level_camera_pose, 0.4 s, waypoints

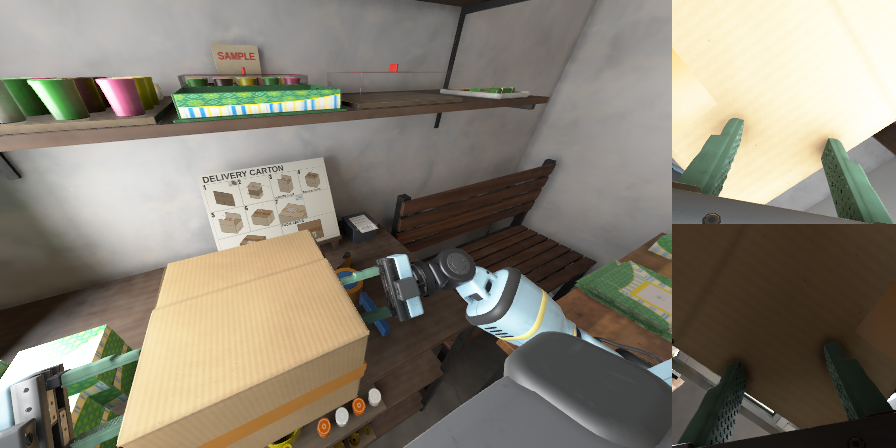R 28 348 260, -95 10 -28, 26 75 -61, 62. L -267 347 127, 86 11 49, -26 -75 61, 63. Base. Head -25 34. Camera 606, 0 56 83, 100 0 0
R507587315405510472526575439062 L433587282586511549474425561063 B500500500 E500500

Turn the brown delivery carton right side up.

R508591305404506472517592464062 L438590273584505553483408536062
